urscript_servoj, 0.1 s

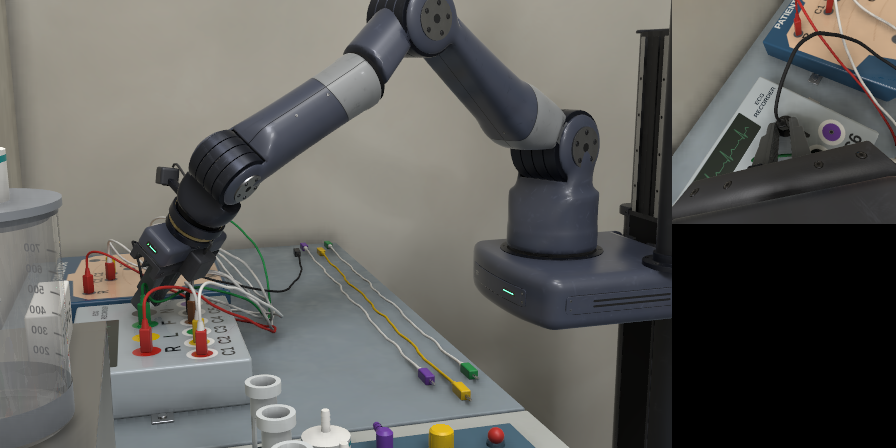R joints -24 63 52 -43 57 91, 710 146 937, 44 -43 -79, -71 -71 0, 18. Torso joints 540. Base. Camera 719 1205 1237, -23 -95 -20, -97 24 -2
servoj([-0.4135, 1.1050, 0.9078, -0.7483, 0.9995, 1.5801])
rq_move(214)
set_torso([0.540])
set_base([0.000, 0.000, 0.0000])

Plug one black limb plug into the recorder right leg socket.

servoj([-0.4218, 1.0917, 0.9152, -0.7460, 1.0101, 1.5814])
set_base([0.000, 0.000, 0.0002])
